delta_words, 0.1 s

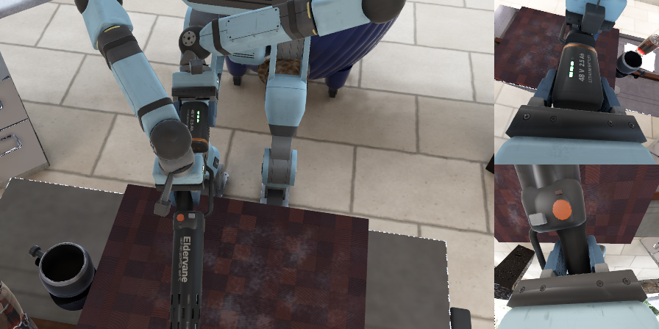R -115 984 669, 9 100 -4, -100 9 4, 35. L -100 926 827, 0 53 -85, -100 8 5, 62. Camera 2135, 1 79 61, 100 -1 0

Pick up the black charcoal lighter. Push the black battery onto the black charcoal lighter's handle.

R up 3 tipnear 1 close 10 L down 3 near 12 tipaway 0 close 10
